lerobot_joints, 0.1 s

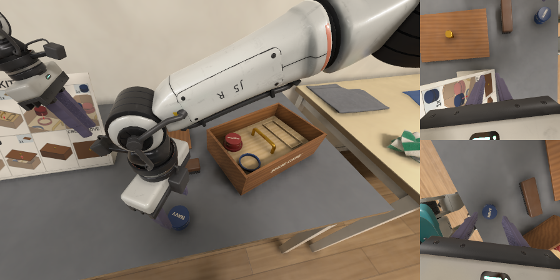R joints 116 -5 -107 103 -67 68 29, 302 83 93, 0 0 -100, 94 -34 0, 72. L joints 110 61 -103 85 -73 89 -52, 501 356 159, 4 -17 -98, -97 -24 0, 30. Torso joints 303. Base. Head 0 46. Camera 150 1 473, 69 0 -72, 0 -100 0
{"right_j1.pos": 116.4, "right_j2.pos": -4.8, "right_j3.pos": -106.7, "right_j4.pos": 103.0, "right_j5.pos": -66.8, "right_j6.pos": 67.6, "right_j7.pos": 29.3, "right_grip.pos": 56, "left_j1.pos": 110.1, "left_j2.pos": 60.8, "left_j3.pos": -102.9, "left_j4.pos": 85.2, "left_j5.pos": -72.7, "left_j6.pos": 89.5, "left_j7.pos": -51.6, "left_grip.pos": 24, "t1.pos": 303.3, "forward.pos": 0.0, "left.pos": 0.0, "turn_left.pos": 0.0, "pan.pos": 0.0, "tilt.pos": 46.1}

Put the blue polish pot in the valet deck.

{"right_j1.pos": 115.7, "right_j2.pos": -5.4, "right_j3.pos": -107.7, "right_j4.pos": 103.2, "right_j5.pos": -67.9, "right_j6.pos": 66.5, "right_j7.pos": 29.8, "right_grip.pos": 56, "left_j1.pos": 110.1, "left_j2.pos": 60.8, "left_j3.pos": -102.9, "left_j4.pos": 85.3, "left_j5.pos": -72.7, "left_j6.pos": 89.5, "left_j7.pos": -51.7, "left_grip.pos": 24, "t1.pos": 303.4, "forward.pos": 0.0, "left.pos": 0.0, "turn_left.pos": 0.0, "pan.pos": 0.0, "tilt.pos": 46.1}
